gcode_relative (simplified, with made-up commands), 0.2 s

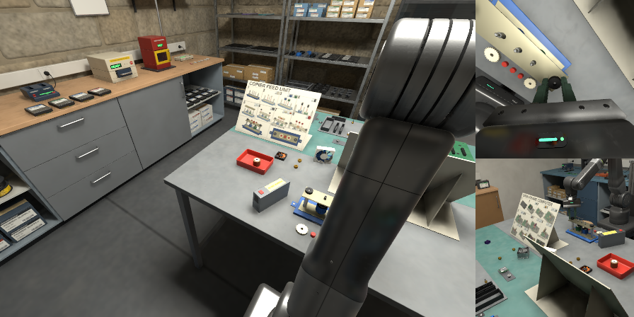R 466 -73 107, 0 0 -100, 76 -65 0, 25. Base. Camera -95 47 625, 67 42 -61, 53 -85 0

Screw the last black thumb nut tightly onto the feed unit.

G91 G1 X0.0 Y0.0 Z0.0 A0.0 B0.0 C-21.9 S0.0
